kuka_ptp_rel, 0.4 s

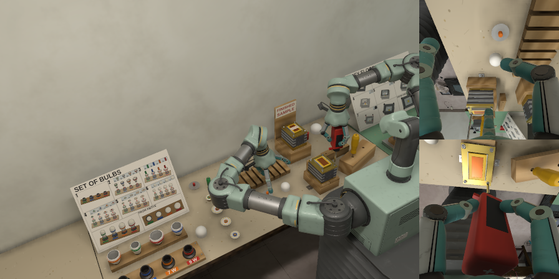R joints 123 29 -107 112 -93 100 -20, 417 -116 273, -2 -4 -100, -41 -91 5, 39, tips 0 -24 145, 20 15 145, -32 8 146. L joints 86 43 -81 106 -118 105 59, 485 163 159, -1 -21 -98, 87 48 -11, 121, tips 0 27 146, 71 -41 147, -83 -48 140. Torso joints 347. Base. Camera -520 794 1344, 72 -28 -63, -44 -89 -12

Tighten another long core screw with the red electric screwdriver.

R: PTP_REL {A1 0.03, A2 0.14, A3 0.06, A4 0.07, A5 -0.01, A6 0.08, A7 -0.52}
R: GRIP(24.2)
R: SET_thumb({thumb_x 0.0, thumb_y 1.3, thumb_z -0.5})
R: SET_index({index_x 4.5, index_y -2.5, index_z 1.8})
R: SET_middle({middle_x 3.4, middle_y 7.2, middle_z 0.3})
L: PTP_REL {A1 0.00, A2 -0.04, A3 -0.01, A4 -0.05, A5 0.00, A6 0.00, A7 -0.02}
L: GRIP(120.5)
